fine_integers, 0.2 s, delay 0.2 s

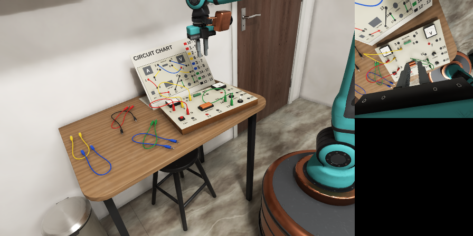R 418 430 1021, 8 0 -100, 10 -99 1, 20. Base. Camera -513 671 1298, 85 -8 -52, -18 -97 -15
41799,43007,102052,31334,1630,1327,1961,0,0,0

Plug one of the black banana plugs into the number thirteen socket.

41319,45286,101900,31506,394,1133,2961,-7,-1,1
